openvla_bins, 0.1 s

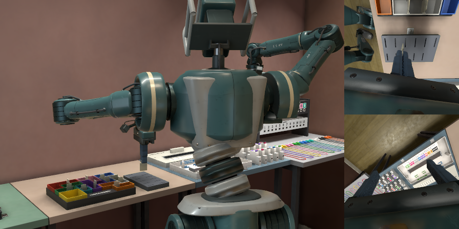R 335 -52 1702, 0 99 15, -97 3 -24, 110. L -109 175 1599, 0 99 15, -39 -14 91, 1. Base. Camera 516, 0 -99 -15

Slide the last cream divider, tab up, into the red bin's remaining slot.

128 128 128 128 128 128 255 110 129 122 128 148 131 1 128 128 128
